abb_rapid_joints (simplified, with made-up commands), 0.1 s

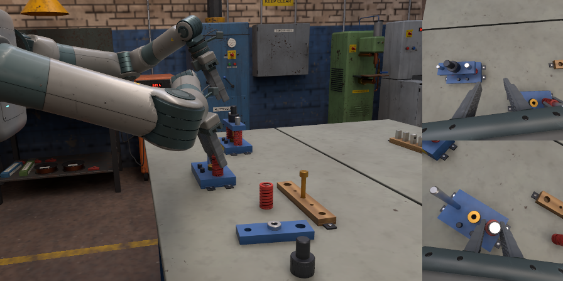R joints 71 12 -81 98 -129 85 59, 647 71 71, 37 16 -92, 40 -92 0, 34. L joints 76 44 -59 101 -118 98 53, 720 297 236, 42 3 -91, 9 -100 0, 56. Torso joints 750. Base. Camera 406 -967 398, 20 95 -24, 98 -22 -3
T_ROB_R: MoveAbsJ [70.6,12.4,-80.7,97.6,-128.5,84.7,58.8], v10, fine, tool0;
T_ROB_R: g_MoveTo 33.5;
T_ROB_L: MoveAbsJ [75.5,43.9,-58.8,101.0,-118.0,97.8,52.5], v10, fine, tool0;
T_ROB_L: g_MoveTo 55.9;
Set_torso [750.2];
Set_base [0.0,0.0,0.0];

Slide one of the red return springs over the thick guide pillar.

T_ROB_R: MoveAbsJ [70.6,12.4,-80.6,97.5,-128.5,84.7,58.7], v10, fine, tool0;
T_ROB_R: g_MoveTo 23.6;
Set_base [0.0,-0.1,0.0];
